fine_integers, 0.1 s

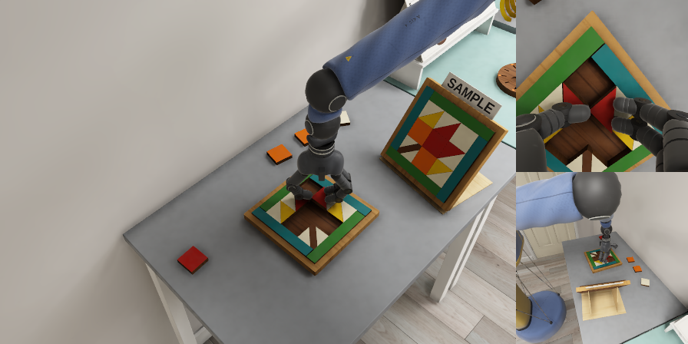R 732 -171 32, 1 0 -100, -70 -72 0, 30, tips 0 -28 158, 15 25 160, -15 25 160. Base. Camera 203 460 1045, 52 -43 -74, -68 -73 -6
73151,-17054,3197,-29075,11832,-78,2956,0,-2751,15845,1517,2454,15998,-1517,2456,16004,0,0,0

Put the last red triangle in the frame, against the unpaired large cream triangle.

73118,-17122,2862,-29067,11833,-87,1463,0,-2368,15674,1517,2160,15899,-1517,2157,15905,-2,1,-2
